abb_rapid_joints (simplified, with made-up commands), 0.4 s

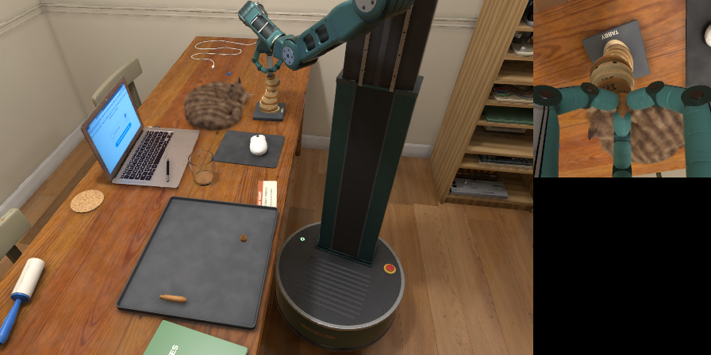R joints 120 44 62 -41 -103 -100, -242 -418 181, 0 0 -100, 85 -52 0, 12, tips 0 -13 135, 12 7 136, -13 8 137. Torso joints 707. Base. Camera 946 138 827, -67 -33 -67, -42 91 -2
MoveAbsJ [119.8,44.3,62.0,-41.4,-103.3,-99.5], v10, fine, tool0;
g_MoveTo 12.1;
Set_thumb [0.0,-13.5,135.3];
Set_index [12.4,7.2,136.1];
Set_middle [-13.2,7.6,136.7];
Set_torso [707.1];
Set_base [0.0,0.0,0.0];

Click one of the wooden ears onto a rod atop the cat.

MoveAbsJ [119.9,44.0,61.5,-41.3,-102.7,-99.1], v10, fine, tool0;
g_MoveTo 0.0;
Set_thumb [0.0,-8.8,132.4];
Set_index [6.3,4.1,132.4];
Set_middle [-6.7,4.4,132.5];
